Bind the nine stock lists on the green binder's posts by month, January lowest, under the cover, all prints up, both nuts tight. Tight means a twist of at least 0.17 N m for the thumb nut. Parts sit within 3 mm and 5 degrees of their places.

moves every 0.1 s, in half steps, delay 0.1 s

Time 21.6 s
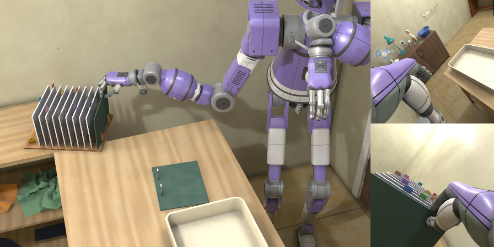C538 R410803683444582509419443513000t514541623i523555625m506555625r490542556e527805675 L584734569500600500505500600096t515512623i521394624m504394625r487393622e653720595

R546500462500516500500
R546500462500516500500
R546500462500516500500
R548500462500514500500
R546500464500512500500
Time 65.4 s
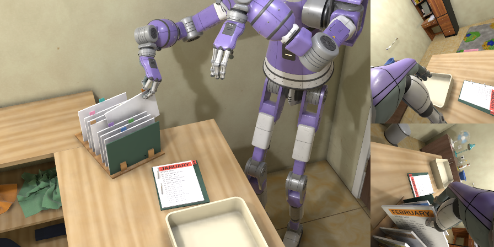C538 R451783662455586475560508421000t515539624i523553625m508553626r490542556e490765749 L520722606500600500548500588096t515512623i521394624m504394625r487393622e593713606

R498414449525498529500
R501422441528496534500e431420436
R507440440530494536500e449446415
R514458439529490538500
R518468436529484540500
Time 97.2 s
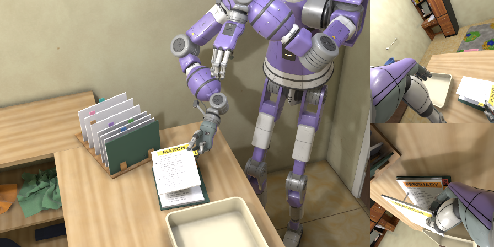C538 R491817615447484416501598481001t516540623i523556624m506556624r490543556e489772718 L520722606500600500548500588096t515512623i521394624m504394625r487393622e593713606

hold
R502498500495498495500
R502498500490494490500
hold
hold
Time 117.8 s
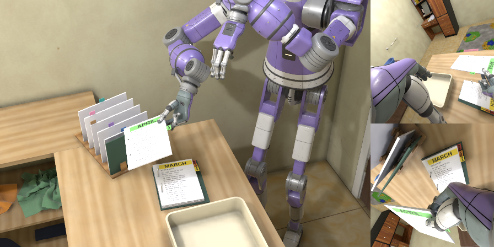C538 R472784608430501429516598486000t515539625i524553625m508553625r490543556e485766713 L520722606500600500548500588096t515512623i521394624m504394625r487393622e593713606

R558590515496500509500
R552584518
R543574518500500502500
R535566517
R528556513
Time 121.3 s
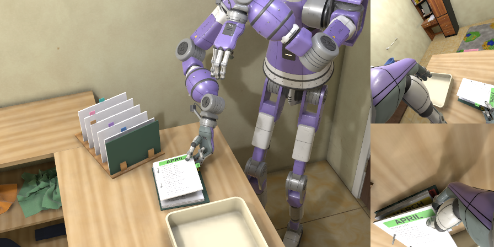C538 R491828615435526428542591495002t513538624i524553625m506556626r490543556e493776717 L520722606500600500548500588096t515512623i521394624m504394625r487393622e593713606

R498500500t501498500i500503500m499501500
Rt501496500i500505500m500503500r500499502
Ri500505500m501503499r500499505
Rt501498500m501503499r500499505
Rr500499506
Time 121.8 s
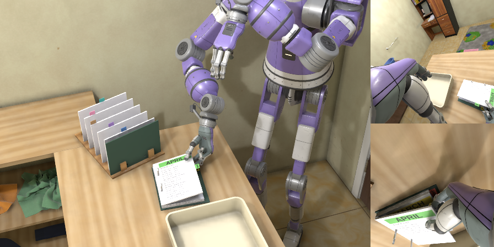C538 R490828615435526428542591495012t514533624i524559625m506561625r490542559e493776717 L520722606500600500548500588096t515512623i521394624m504394625r487393622e593713606

R500500500502500500500r500499505
R500500502512496500500r500499504
R502498502527494499500r500499503
R500498502539490499500m501498500
R502496500547488499500r500500501
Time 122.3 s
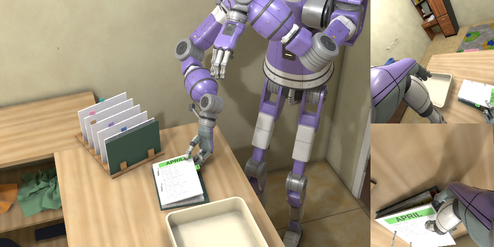C538 R491828615438535430542590508013t515533624i524560625m506562625r490540565e491774711 L520722606500600500548500588096t515512623i521394624m504394625r487393622e593713606

R502496500547488499500m500498500
R504496503541488498500m500498499
R512498512527494499500i500500501m499499500
R522498523514498501500
R531500530
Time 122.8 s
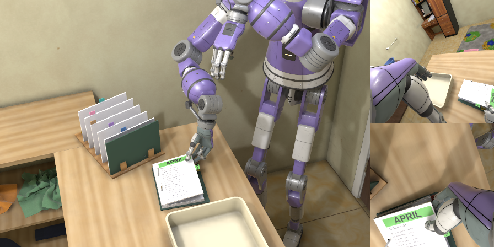C538 R493829618444557440540582541012t515533624i524561626m507560625r490540566e491770702 L520722606500600500548500588096t515512623i521394624m504394625r487393622e593713606

R531500532
R522500523
Ri500499499
R500500500
hold
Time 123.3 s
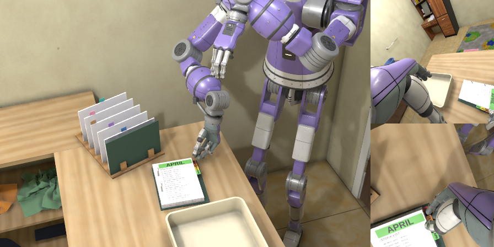C538 R498828623444558441540582542012t515533624i524560625m506560625r490540566e491771705 L520722606500600500548500588096t515512623i521394624m504394625r487393622e593713606

R500498502t500499500i500502500m500502500
R503492505500502500500
R503484507500506500500m500501500
R494480501500516500500
R479476494500528498500
R461468489500542498500
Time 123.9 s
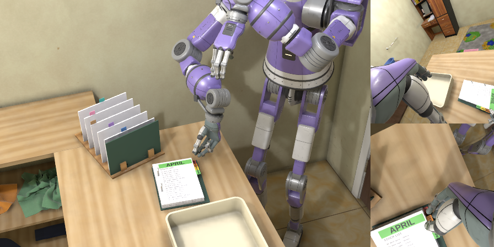C538 R497825624439558445543582538014t514532624i524562625m506561625r490540566e490771704 L520722606500600500548500588096t515512623i521394624m504394625r487393622e593713606

R445456490500552500500
R434446494500558500500e502490468
R423438500500562498500
R420436505497562493500
R417434511492560488500
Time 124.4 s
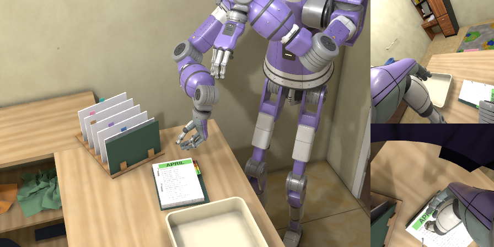C538 R480812624422559481558581512014t514532624i524562625m506561625r490540566e490767696 L520722606500600500548500588096t515512623i521394624m504394625r487393622e593713606

R415434516485556481500
R414434522480552478500
R413434528474550475500
R412434532468548474500
R414436535464544475500
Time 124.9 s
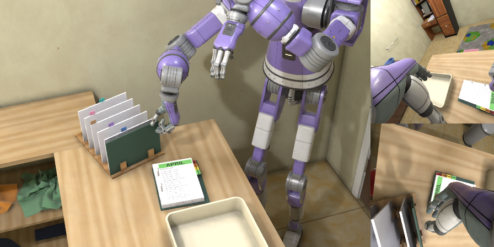C538 R458795630433574507568565468014t514532624i524562625m506561625r490540566e482759701 L520722606499600500548500588096t515512623i521394624m504394625r487393622e593713606

R415438541460542476500
R416444547457538480500
R417446549457532482500
R416448555456524484500
R417454560458516486500e495496558
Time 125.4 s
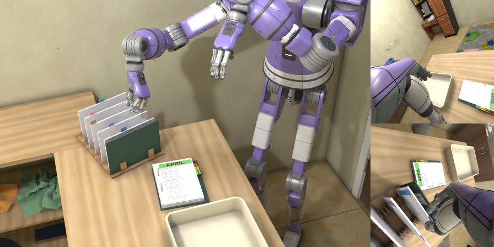C538 R436780641452587496560530426014t514532624i524562625m506561625r490540566e477755718 L520722606499600500548500588096t515512623i521394624m504394625r487393622e593713606

R420464566461508489500e497496548
R421472571467502492500
R425484573476500496500
R433502575486500497500
R449524566494500499500
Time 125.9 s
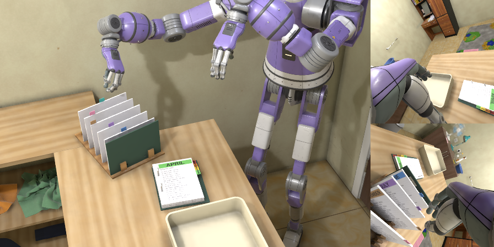C538 R416772658459587472558501419014t514532624i524562625m506561625r490540566e476752727 L520722606499600500548500588096t515512623i521394624m504394625r487393622e593713606

R463540556
R478552541
R486556532
R492554523
R495546517
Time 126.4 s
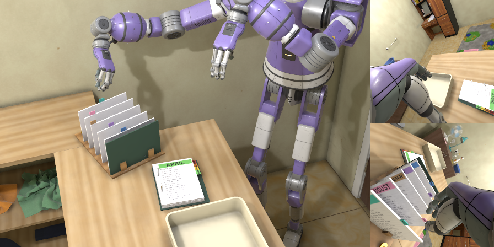C538 R408784670459587471558500419014t514532624i524562625m506561625r490540566e477753730 L520722606499600500548500588096t515512623i521394624m504394625r487393622e593713606

R498526510
hold
R500500500
hold
R500502498
R500516498
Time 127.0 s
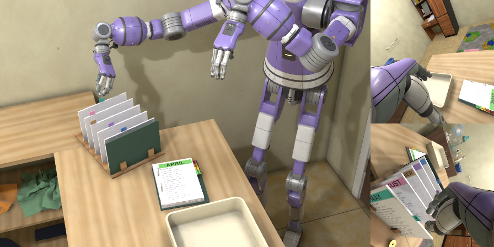C538 R407789672459587471558500419014t514532624i524562625m506561625r490540566e477754730 L520722606500600500548500588096t515512623i521394624m504394625r487393622e593713606

R500530500
R500540500
R500542500
R500542500
R500540500
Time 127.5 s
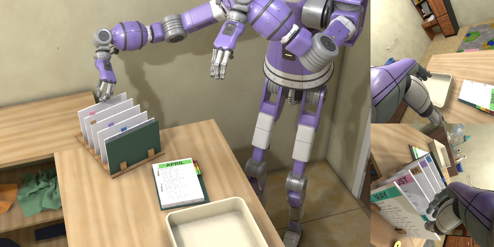C538 R407798672459587471558500419014t514532624i524562625m506561625r490540566e478756728 L520722606500600500548500588096t515512623i521394624m504394625r487393622e593713606

R502538500
R500532500
R500518500
R500506500
hold
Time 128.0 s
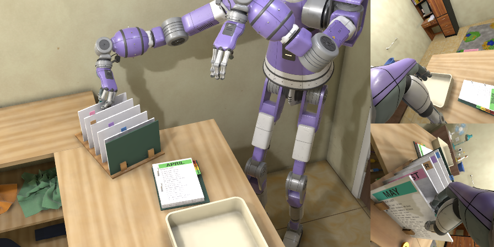C538 R407805672459586471558500419014t514532624i524562625m506561625r490540566e479758727 L520722606500600500548500588096t515512623i521394624m504394625r487393622e593713606

Rt501503500i500498500m500497500
Rt501505500i500495500m500495500
Rm500495500
Rt500505500i500495500m500495500
Rt500504500i500495500m500495500
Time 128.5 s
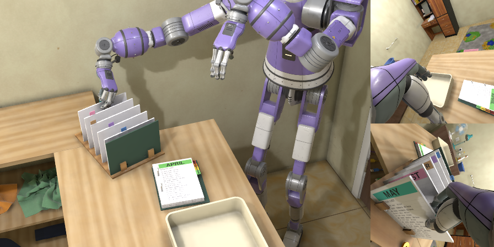C538 R407805672459587471558500419004t515537624i524557625m506556626r490540566e479758727 L520722606500600500548500588096t515512623i521394624m504394625r487393622e593713606

Rt500504500i500495500m500495500
Rt500501500m500499500
Rt501510496i499497498m500496497r500500499
Rt502518493i498494497m499493496r500500497
Rt503524490i497491496m499490494
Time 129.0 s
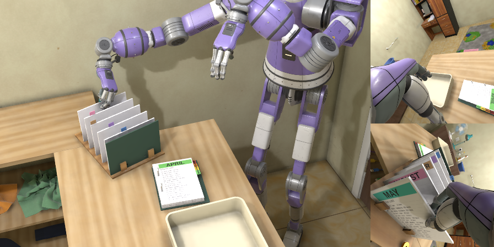C538 R407805672459587471558500419000t515539624i524554625m506554625r490540565e479758727 L520722606500600500548500588096t515512623i521394624m504394625r487393622e593713606

Rt502522491i497490496r500500497
Rm500489494r500500497
hold
Rr500500497
hold
R500496500r500501497
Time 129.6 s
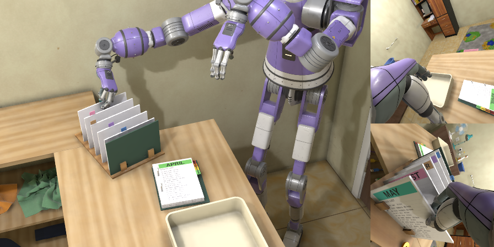C538 R407805672459587471558500419000t515540624i523554625m508554625r490540560e479758726 L520722606500600500548500588096t515512623i521394624m504394625r487393622e593713606

R500476500
R500452500
R500428498r500501498
R501414496504496503500
R506416491511490508500
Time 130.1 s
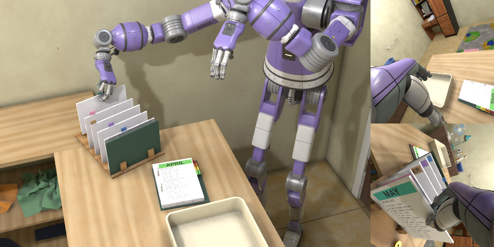C538 R408792672459587472559501419000t516540624i523554625m508553625r490542556e477755729 L520722606500600500548500588096t515512623i521394624m504394625r487393622e593713606

R507422483518484514500r500501499
R513428474523476521500
R518426469526472525500
R525436466525472527500
R528446462525470529500
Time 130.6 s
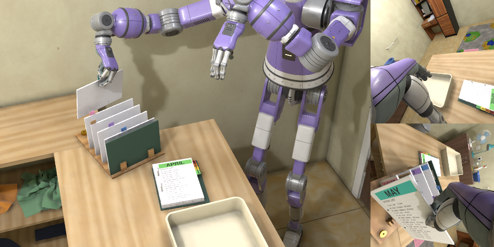C538 R411772665447582479571530436000t516540624i523554625m508553625r490543556e474747727 L520722606500600500548500588096t515512623i521394624m504394625r487393622e593713606

R532458459523470529500
R535464458521470530500
R539470456518470532500
R541474457518470534500
R543480455516470534500
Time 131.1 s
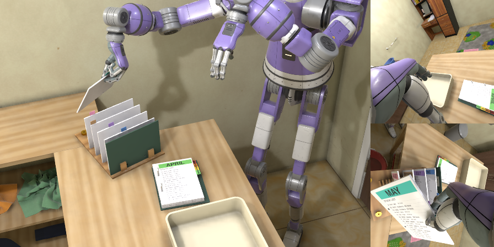C538 R420762654430568477571561465000t516540624i523554625m508553625r490543556e473745724 L520722606500600500548500588096t515512623i521394624m504394625r487393622e593713606

R545482454514470535500
R548486452511470537500
R550490452509470538500
R554496451509470538500
R556500452507470538500
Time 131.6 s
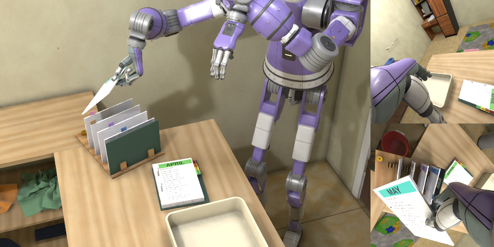C538 R432758641419545462552585490000t516539624i523554625m508553625r490543556e473746722 L520722606500600500548500588096t515512623i521394624m504394625r487393622e593713606

R558504450505470538500
R563508445503470539500
R568514442499472538500
R575522439497472538500
R579530436498476534500
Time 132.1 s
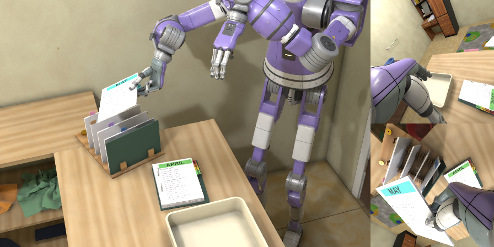C538 R450760626421517441520598501000t516539624i523555625m508553625r490543556e476752718 L520722606500600500548500588096t515512623i521394624m504394625r487393622e593713606

R579534440497482526500
R581542440497488516500
R580548442498494510500
R578554446
R574562451e549548446
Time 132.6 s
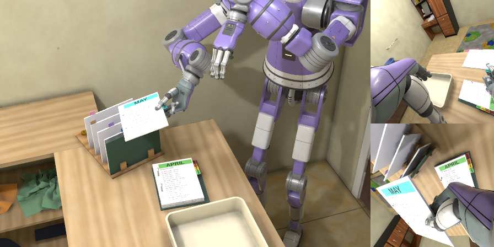C538 R471771610425504434506600500000t516539624i523555625m508553625r490543556e484763704 L520722606500600500548500588096t515512623i521394624m504394625r487393622e593713606

R571574457
R566580462t500522490i499490496
R557586470
R549590477
R538586485t500522491i498492497
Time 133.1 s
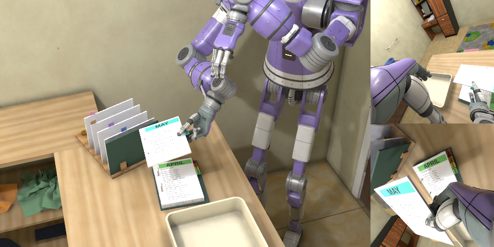C538 R488793600425504434506600500000t516539624i524554625m508553625r490543556e497774696 L520722606500600500548500588096t515512623i521394624m504394625r487393622e593713606

R526574491
R519568496
R517564497
R515556497
R511550498
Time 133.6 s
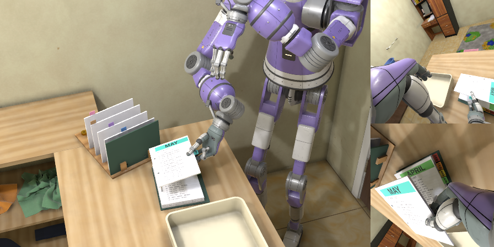C538 R493811599425504434506600500000t516539624i524555625m508553625r490543556e504780695 L520722606500600500548500588096t515512623i521394624m504394625r487393622e593713606

R506530499
hold
hold
hold
R500508500506502503500
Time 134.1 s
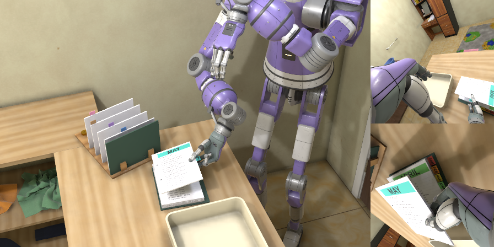C538 R494815599425505434506600500000t516539624i524555625m508553625r490543556e505781695 L520722606500600500548500588096t515512623i521394624m504394625r487393622e593713606

R500516498509504504500m498491496
R500518498507502503500
R500516500
R500516502
R500516502
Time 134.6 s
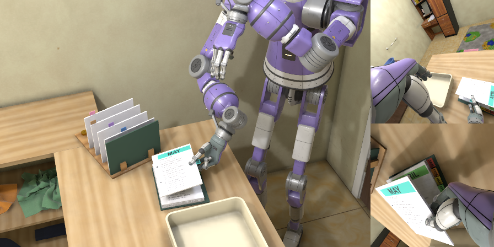C538 R494819599424506435504600505000t516540624i524555626m507553625r490543556e507781693 L520722606500600500548500588096t515512623i521394624m504394625r487393622e593713606

R500520500
R500522500
R500516500
hold
hold
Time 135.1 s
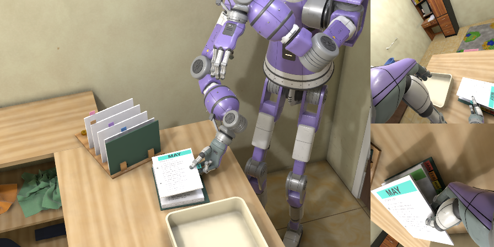C538 R494823599424506435504600505000t516540624i524555626m507553625r490543556e508782693 L520722606499600500548500588096t515512623i521394624m504394625r487393622e593713606

hold
R498500500503500493500
R498500500505500485500
R496500497506500481500
R496498497504500478500
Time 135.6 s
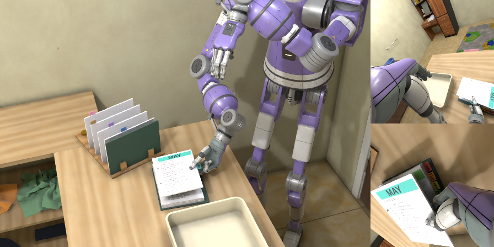C538 R494824599425515435513599508000t516540624i524555626m507554626r490543556e507781693 L520722606499600500548500588096t515512623i521394624m504394625r487393622e593713606

R496498499504500476500t500520491i498490496m498490495
R494500499506500477500
R496504497506500477500
R496508497504500478500
R494510499504500478500
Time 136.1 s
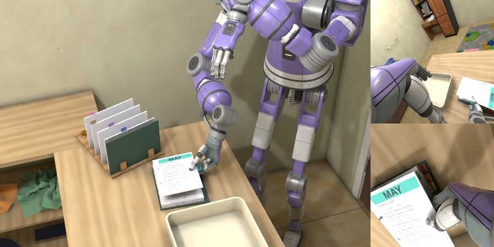C538 R494825598430532436532594512000t515541623i525555626m506555626r490543556e504779693 L520722606499600500548500588096t515512623i521394624m504394625r487393622e593713606

R494510499506500481500
R496506499504500489500
hold
hold
Rt501514494i498493497m499490495
Rt500505498i499498499m500497498
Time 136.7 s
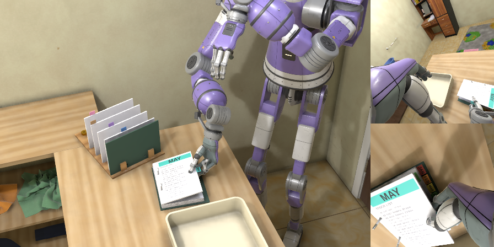C538 R493827598433540437541590515000t514540624i525555625m506555626r490543556e503778693 L520722606500600500548500588096t515512623i521394624m504394625r487393622e593713606

Rt500499500i500501500m500501500
Rt500499500i500502500m500502500
Rt500498500i500502500m500502500
Rt500498500i500502500m500502500
Rt500496500i500504500m500504500
Rt500498500i500503500
hold
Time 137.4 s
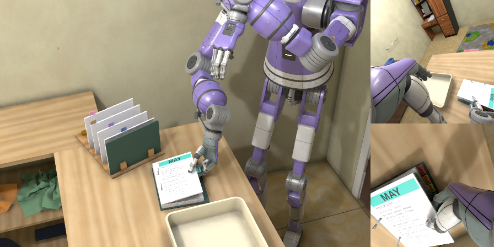C538 R493827598433540437541590515009t514537624i525560626m506561627r490543556e503778693 L520722606500600500548500588096t515512623i521394624m504394625r487393622e593713606

Rm500501499
R500500500502500500500m500500499
R502500502513496498500
R504498503523492494500m500499500
R501498504530490493500i500499499
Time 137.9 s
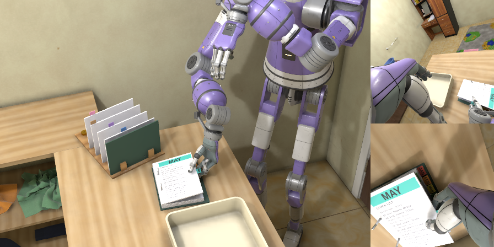C538 R494827599436547439542588523011t514536624i525561626m506563626r490543556e503777690 L520722606500600500548500588096t515512623i521394624m504394625r487393622e593713606

R505498507532490494500m500499500
R517498516523492496500m500499500
R530498526511496498500t500499500m500501500r500499503
R532500533504500499500t501498500i499499500m500500499r500499505
R527496532503502496500t501497500r500499505
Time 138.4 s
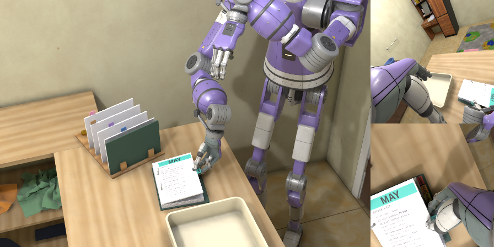C538 R499827604441558444543581540011t514535624i525561625m506562626r490542558e503776688 L520722606500600500548500588096t515512623i521394624m504394625r487393622e593713606

R506488520502508488500i499499500r500499506
R484476511502514480500t500498501i499500500m501499500r500499505
R458462508503526474500r500499504
R439452511502538468500
R424446516499546463500m500499500r500500501
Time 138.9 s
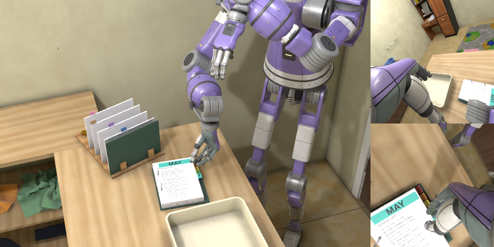C538 R493820608444570456564570531014t515533625i523560625m507561625r490540565e499773690 L520722606499600500548500588096t515512623i521394624m504394625r487393622e593713606

R415444520497550463500r500500501
R410442522493552464500
R408442523491552464500
R406444525486552465500
R405446527484552468500
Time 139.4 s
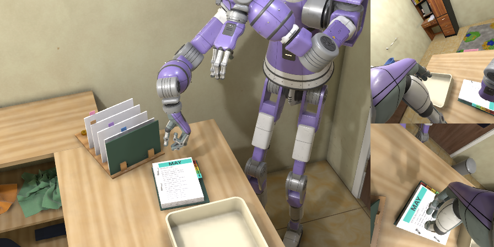C538 R470805615455586475589543489013t515533625i523560625m507561625r490540566e490766694 L520722606499600500548500588096t515512623i521394624m504394625r487393622e593713606

R405450529481552472500
R401450530479554474500e479484523
R405454529474554475500
R409458529474556479500
R419466529475552483500
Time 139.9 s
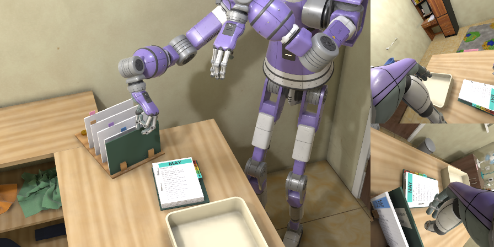C538 R445793622466591476579514441013t515533625i523560625m507561625r490540566e484762700 L520722606499600500548500588096t515512623i521394624m504394625r487393622e593713606

R430474527478548488500
R447484520483538493500
R465492514491528496500
R485498505496514499500
R496500501
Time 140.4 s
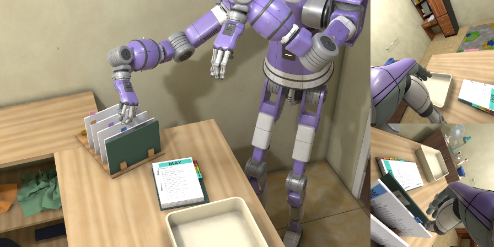C538 R433789627465590475558500419013t515533625i523560625m507561625r490540566e484763706 L520722606500600500548500588096t515512623i521394624m504394625r487393622e593713606

hold
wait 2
R500520500
R500538500
R502546500
R500538498
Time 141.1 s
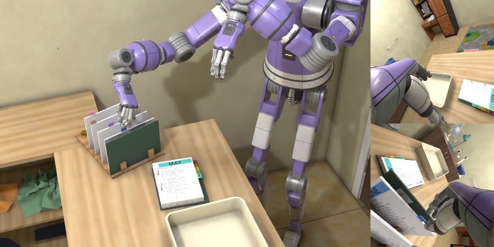C538 R433794627465590475558500419013t515533625i523560625m507561625r490540566e485765706 L520722606500600500548500588096t515512623i521394624m504394625r487393622e593713606

R500524500
R500508500
hold
R500500500t500503500i500498500m500497500
Rt500506500i500496500m500495500
Rm500495500
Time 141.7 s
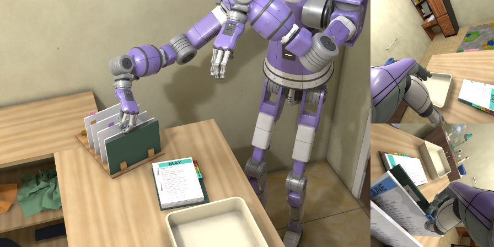C538 R433798627465590475558500419011t515534625i523560625m507559625r490540566e485766706 L520722606500600500548500588096t515512623i521394624m504394625r487393622e593713606

Rt500506500i500496500m500494500
Rt500505500i500496500m500494500
Rt500505500i500496500
Rt500503499i500499500m500499499
Rt501508497i500499499m499497498r500500499
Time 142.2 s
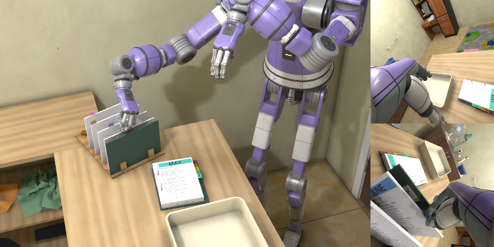C538 R433798627465590475558500419000t515540625i524555626m507553626r490540566e485766706 L520722606500600500548500588096t515512623i521394624m504394625r487393622e593713606

Rt501512495i499497498m499495497r500500497
Rt501514494i499494497m499493496
R502498500t501513495r500500497
R506490503m499492496r500500497
R512484510i499496499
R530486522r500500497
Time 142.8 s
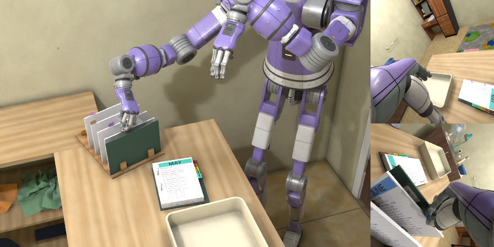C538 R434797627465590475558500419000t515541624i524553624m506553625r490541561e486766707 L520722606500600500548500588096t515512623i521394624m504394625r487393622e593713606

R545496533
R552500536i499497499r500501497
R547502533t501510497i499498499m500495498
R530508522t500503499i500499500m500498499r500500501
R514514511t500499500i500501500m500501500
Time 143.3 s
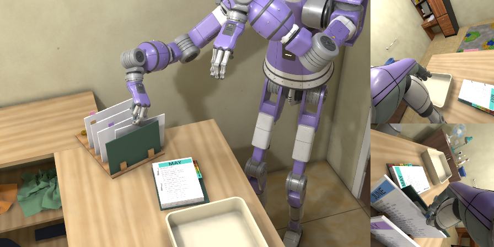C538 R445796636464590475558500419000t515541624i523553625m506553625r490541558e490773720 L520722606499600500548500588096t515512623i521394624m504394625r487393622e593713606

R506510503t500499500m500501500
Rt500499500i500502500m500502500
R500498500t500498500i500503500m500503500
R500494500t500494500i501507500m500507500r500500501
R500482500t500491500i501509501m500509500r500499503
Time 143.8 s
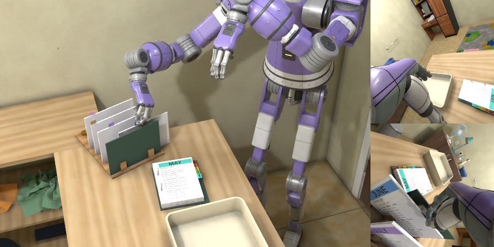C538 R446797636465590475558500419003t515538625i523556625m506556625r490541560e490774720 L520722606500600500548500588096t515512623i521394624m504394625r487393622e593713606

R504472503r500499505
R516478511500502502500
R532490522497500504500r500500503e519518530
R556498537495500505500e535530551
R572500548495500507500e545534565
